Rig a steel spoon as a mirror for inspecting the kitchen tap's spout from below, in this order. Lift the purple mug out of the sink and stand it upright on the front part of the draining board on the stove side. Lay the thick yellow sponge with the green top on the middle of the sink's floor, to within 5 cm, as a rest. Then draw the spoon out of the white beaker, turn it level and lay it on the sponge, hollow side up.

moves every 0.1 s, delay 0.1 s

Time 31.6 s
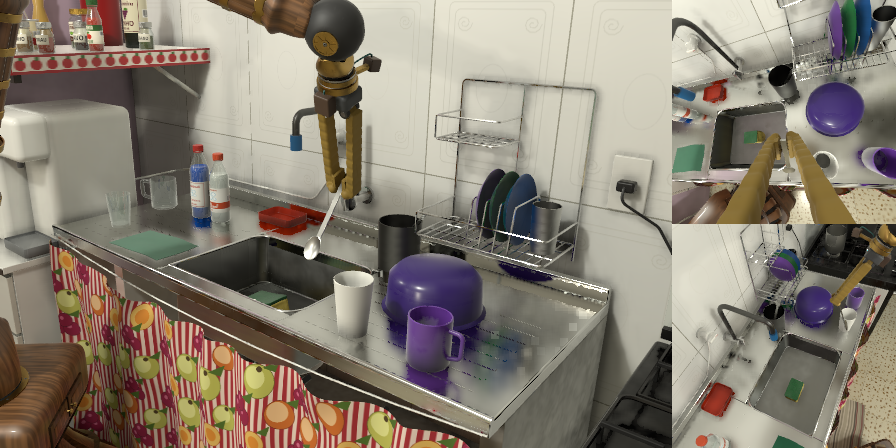C519 R505582540506590544578524442009

R487516518497514511500
R487517518497513511500
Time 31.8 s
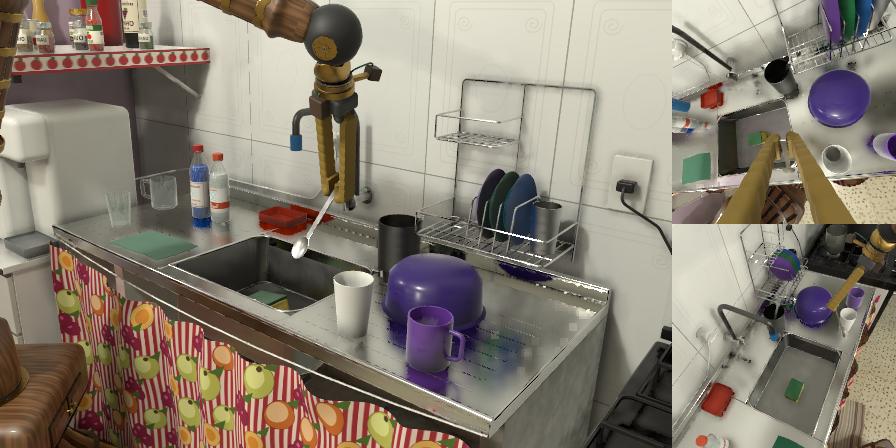C519 R502585544503591541568528433009

R487517518498513511500
R488518518498514511500
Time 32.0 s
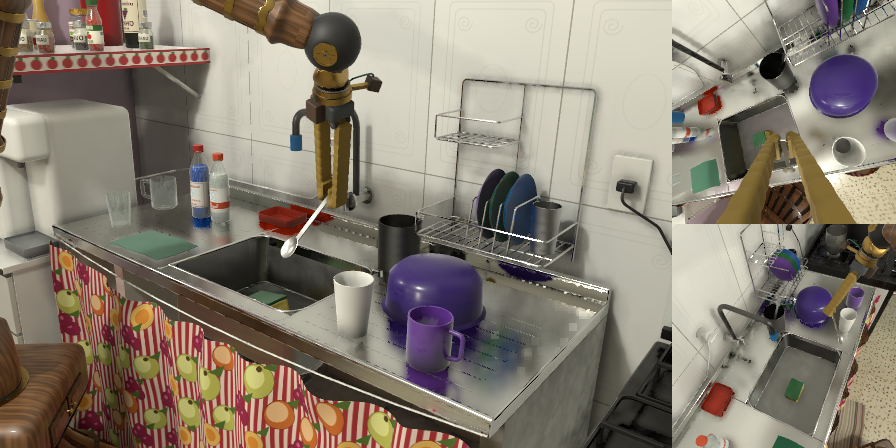C519 R499589548499592539559532425009

R488520517498514511500
R488521517497514511500
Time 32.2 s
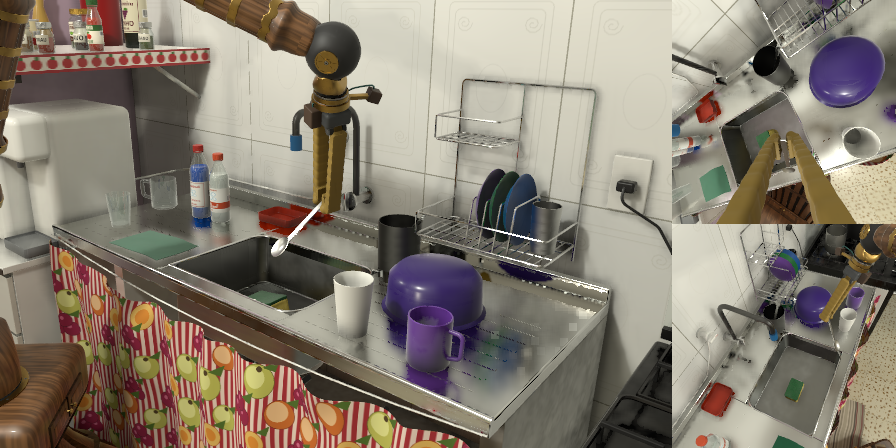C519 R496593552496593537547535419009

R488521517497514511500
R489522517498513511500
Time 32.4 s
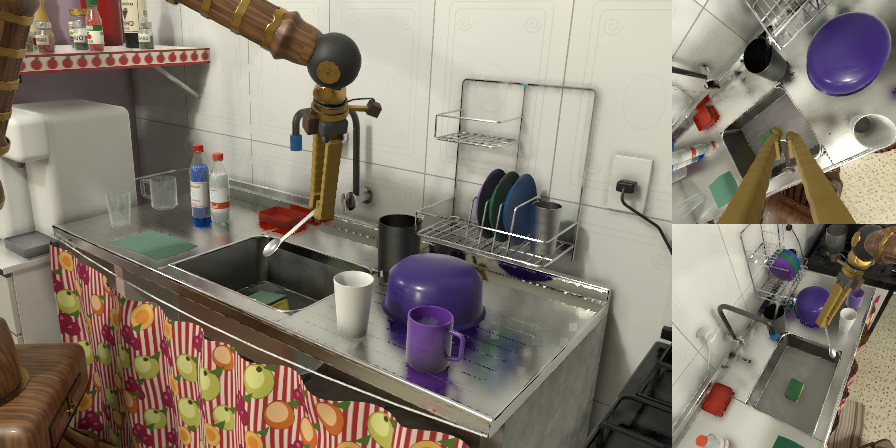C519 R494598556492593536535536413009

R489524517498513510500
R489526517498514510500
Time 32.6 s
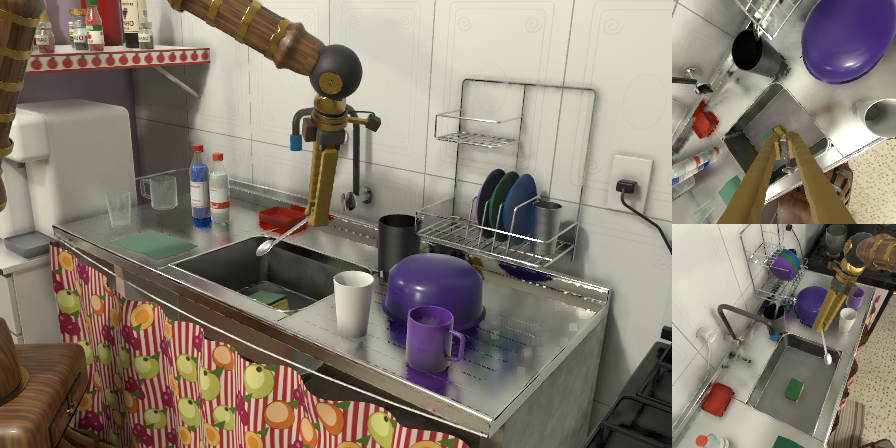C519 R491604560488593535523537410009

R489528517498514511500
R489529517497514511500
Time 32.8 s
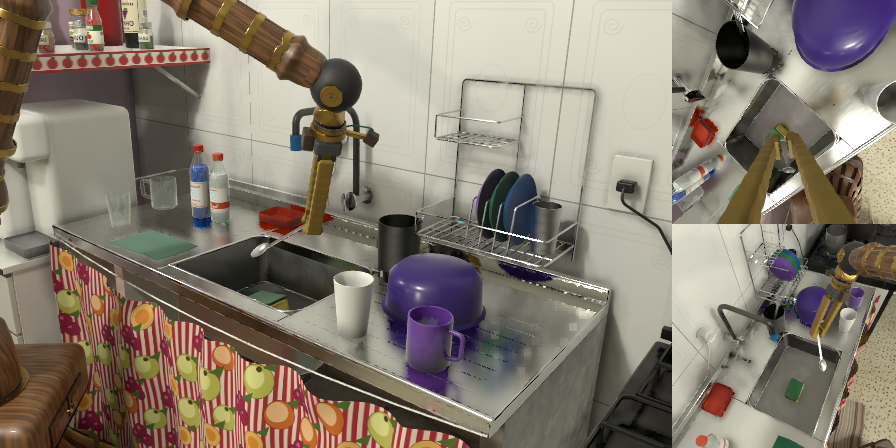C519 R489610564485592535509537407009

R489530516497514511500
R489532516498514511500
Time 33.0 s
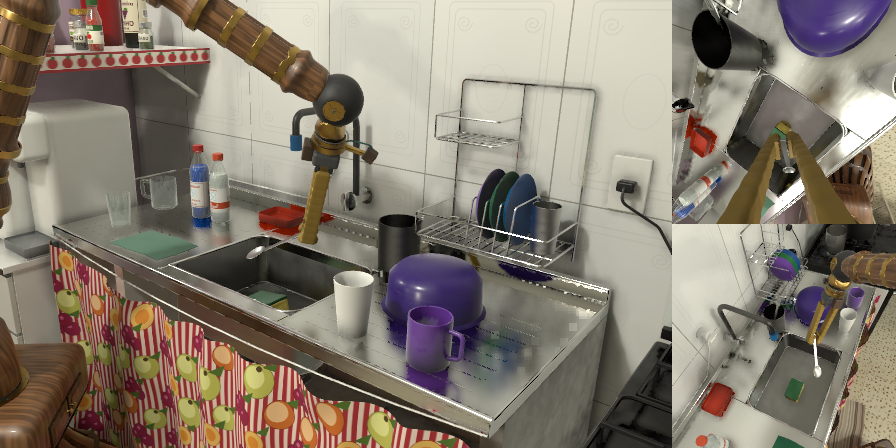C519 R486616567481592534496534406009

R489533517498514511500
R489535517498514510500
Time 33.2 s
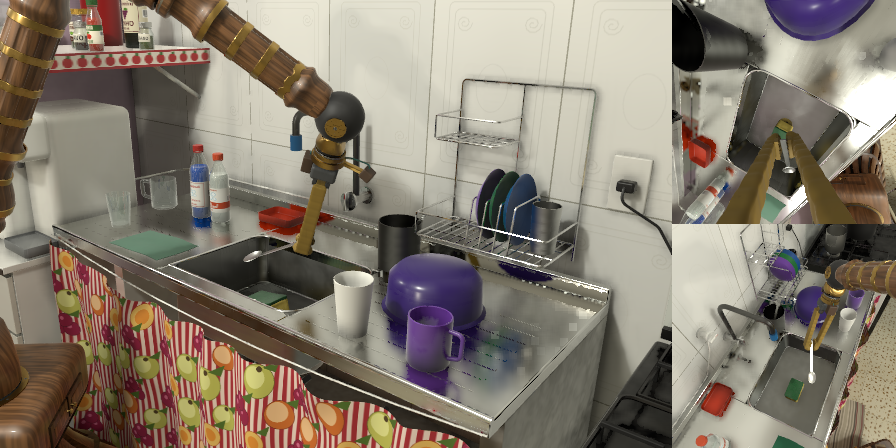C519 R484624571476591535483532407009

R489537517498514510500
R489538517497514510500
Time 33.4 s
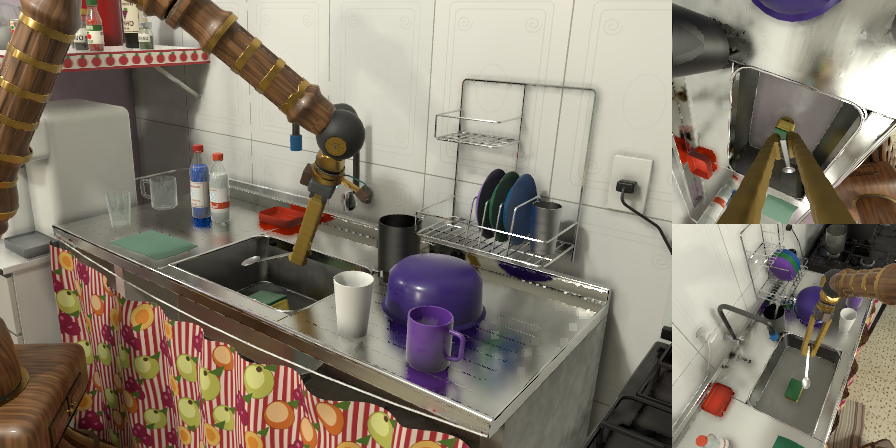C519 R481632575473589536471528409009

R489539517497514511500
R490541516498514510500
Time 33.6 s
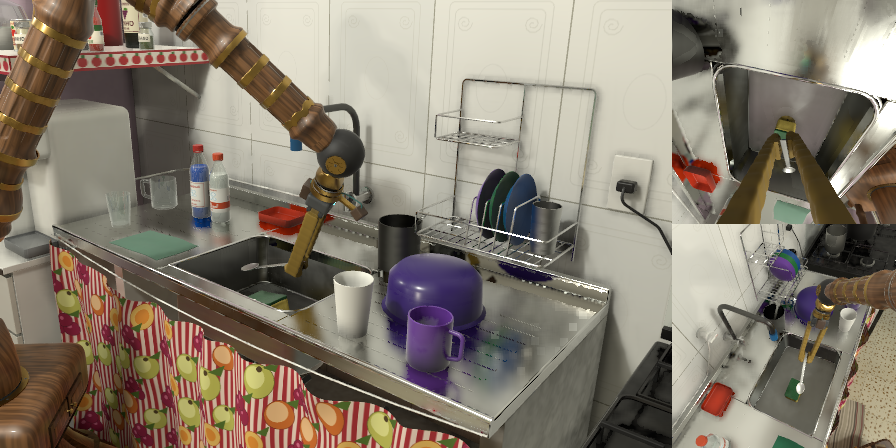C519 R479641579470588537459523412009

R492538513498512509500
R494532510498510507500
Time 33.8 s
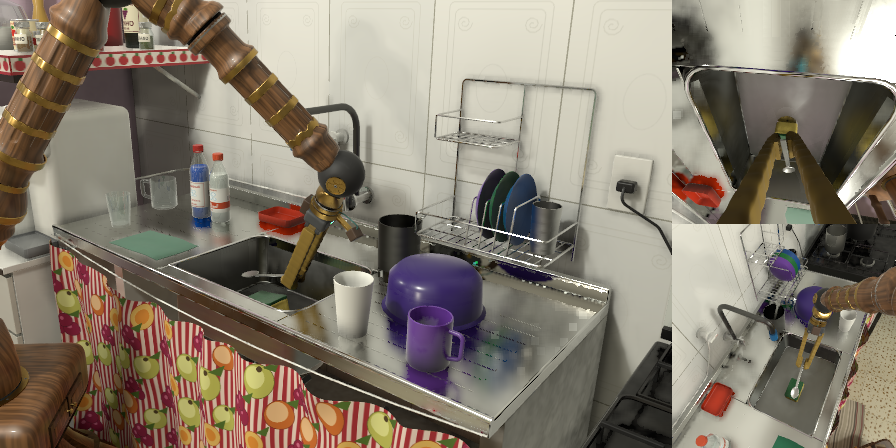C519 R477650582467586538448517416009

R496523507499507505500
R498513504500505503500
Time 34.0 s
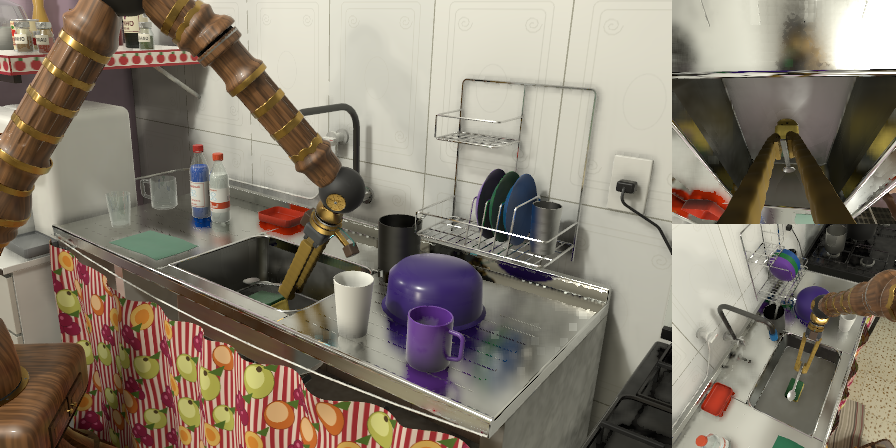C519 R476657584465585539442513420009

R499506501
hold
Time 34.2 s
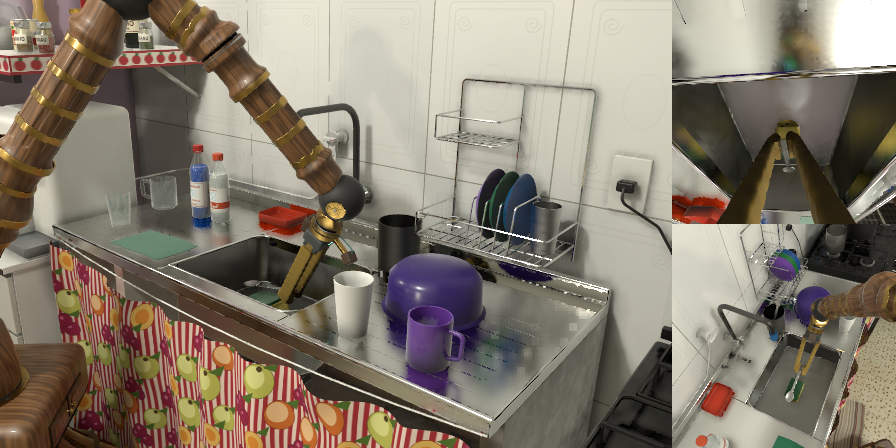C519 R475659585464584541439512422009

hold
hold
hold
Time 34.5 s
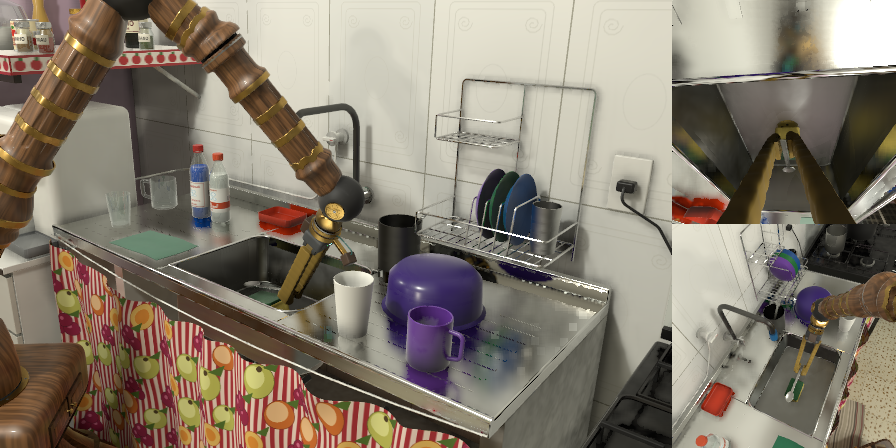C519 R475659585465584541439512422009

R500503500500500501500
R500507500
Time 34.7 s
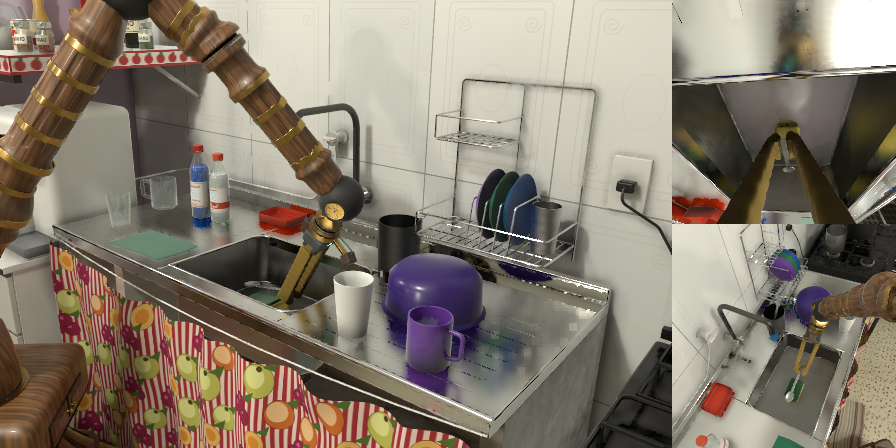C519 R475659585464584541439512422009

R500510500501499502500
R500512500
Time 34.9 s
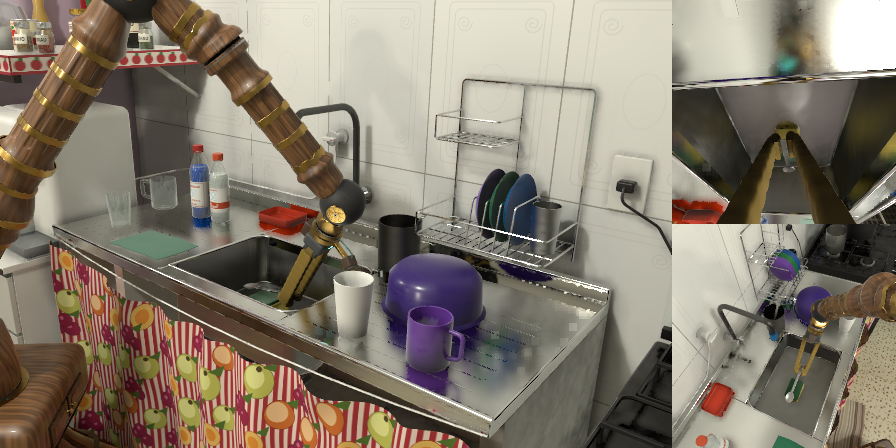C519 R475661585463584541439512421009

R500510501501499501500
R500506501500500500530
